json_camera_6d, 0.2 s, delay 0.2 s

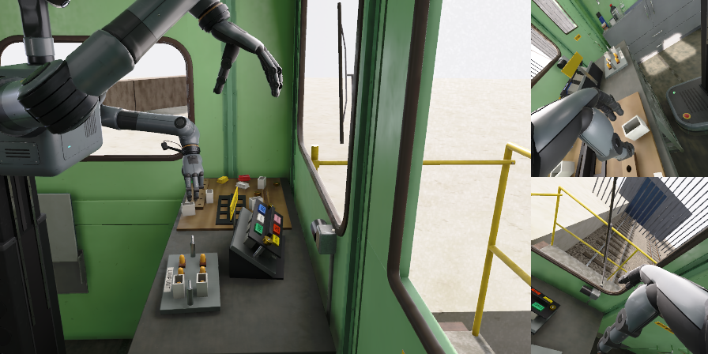R -39 -183 937, -1 95 31, 100 3 -5, 96, tips 17 -13 122, 29 106 123, 6 107 125, -18 107 121. L -262 58 1594, -1 95 31, -31 -29 90, 53, tips 17 -12 124, 27 -81 125, 6 -82 125, -13 -40 66. Base. Camera 639, 1 -95 -31
{"right": {"position": [-0.039, -0.183, 0.937], "rotation": [0.059, -0.312, 0.948, 0.998, 0.028, -0.053], "gripper": 0.096, "thumb": [0.017, -0.013, 0.122], "index": [0.029, 0.106, 0.123], "middle": [0.006, 0.107, 0.125], "ring": [-0.018, 0.107, 0.121]}, "left": {"position": [-0.262, 0.058, 1.594], "rotation": [-0.949, 0.087, -0.301, -0.314, -0.294, 0.903], "gripper": 0.053, "thumb": [0.017, -0.012, 0.124], "index": [0.027, -0.081, 0.125], "middle": [0.006, -0.082, 0.125], "ring": [-0.013, -0.040, 0.066]}, "base": [0.000, 0.000, 0.000]}

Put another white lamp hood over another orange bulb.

{"right": {"position": [-0.039, -0.183, 0.937], "rotation": [0.059, -0.312, 0.948, 0.998, 0.028, -0.053], "gripper": 0.096, "thumb": [0.017, -0.013, 0.122], "index": [0.029, 0.106, 0.124], "middle": [0.006, 0.107, 0.125], "ring": [-0.018, 0.107, 0.121]}, "left": {"position": [-0.265, 0.063, 1.591], "rotation": [-0.950, 0.087, -0.301, -0.313, -0.297, 0.902], "gripper": 0.044, "thumb": [0.017, -0.017, 0.124], "index": [0.027, -0.076, 0.125], "middle": [0.006, -0.076, 0.125], "ring": [-0.013, -0.040, 0.066]}, "base": [0.000, 0.000, 0.000]}
